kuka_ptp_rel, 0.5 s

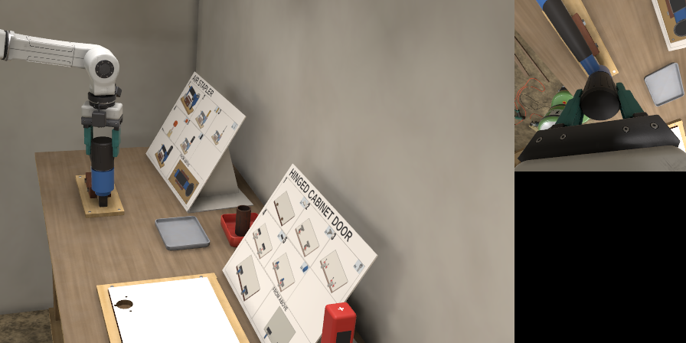R joints -79 75 98 82 -76 -80 114, 752 288 172, 0 0 -100, 88 -48 0, 58. Torso joints 559. Base. Camera 243 -1468 909, 44 81 -39, 89 -45 7

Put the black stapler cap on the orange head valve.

PTP_REL {A1 -0.04, A2 -0.03, A3 -0.04, A4 0.06, A5 0.05, A6 -0.04, A7 -0.22}
GRIP(68.6)
